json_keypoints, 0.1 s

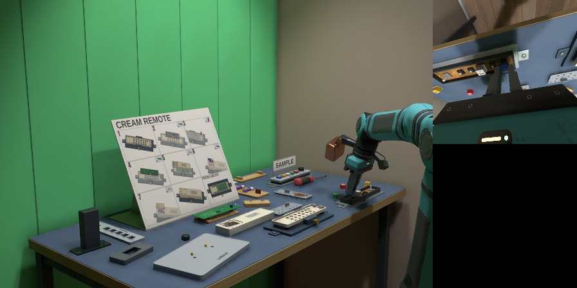R 359 -326 49, 29 -3 -96, 12 99 0, 16. Camera -244 1280 514, 57 -80 -18, -82 -58 -1
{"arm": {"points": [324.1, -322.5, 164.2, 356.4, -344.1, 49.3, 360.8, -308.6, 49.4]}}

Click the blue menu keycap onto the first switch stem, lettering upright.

{"arm": {"points": [324.8, -321.9, 155.0, 358.1, -335.7, 40.1, 360.5, -315.8, 40.2]}}
